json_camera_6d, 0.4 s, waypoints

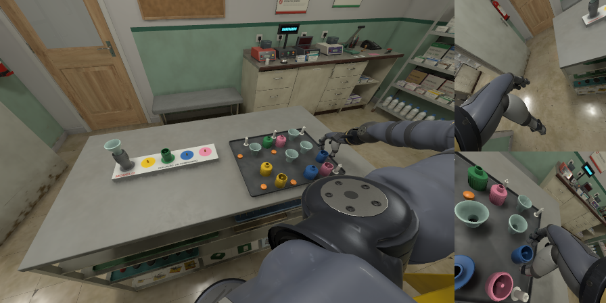R 459 1 749, 0 71 71, -11 -70 70, 50, tips 15 13 125, 23 78 125, 7 79 125, -10 41 66, -22 39 59. L -579 339 78, 0 71 70, 65 53 -54, 96, tips 15 12 123, 21 -106 124, 4 -106 125, -13 -107 122, -28 -104 102. Base. Head -41 45. Camera 591, 0 -71 -70
{"right": {"position": [0.459, 0.001, 0.749], "rotation": [-0.994, 0.081, -0.078, -0.112, -0.701, 0.704], "gripper": 0.050, "thumb": [0.015, 0.013, 0.125], "index": [0.023, 0.078, 0.125], "middle": [0.007, 0.079, 0.125], "ring": [-0.010, 0.041, 0.066], "little": [-0.022, 0.039, 0.059]}, "left": {"position": [-0.579, 0.339, 0.078], "rotation": [0.760, -0.458, 0.462, 0.650, 0.534, -0.540], "gripper": 0.096, "thumb": [0.015, 0.012, 0.123], "index": [0.021, -0.106, 0.124], "middle": [0.004, -0.106, 0.125], "ring": [-0.013, -0.107, 0.122], "little": [-0.028, -0.104, 0.102]}, "base": [0.000, 0.000, 0.000], "head": [-0.708, 0.781]}

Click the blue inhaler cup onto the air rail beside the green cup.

{"right": {"position": [0.458, 0.004, 0.752], "rotation": [-0.994, 0.081, -0.077, -0.112, -0.701, 0.704], "gripper": 0.038, "thumb": [0.015, 0.019, 0.125], "index": [0.023, 0.071, 0.125], "middle": [0.007, 0.071, 0.125], "ring": [-0.010, 0.040, 0.065], "little": [-0.021, 0.039, 0.058]}, "left": {"position": [-0.579, 0.339, 0.078], "rotation": [0.760, -0.458, 0.462, 0.650, 0.534, -0.540], "gripper": 0.096, "thumb": [0.015, 0.012, 0.123], "index": [0.021, -0.106, 0.124], "middle": [0.004, -0.106, 0.125], "ring": [-0.013, -0.107, 0.122], "little": [-0.028, -0.104, 0.102]}, "base": [0.000, 0.000, 0.000], "head": [-0.708, 0.781]}
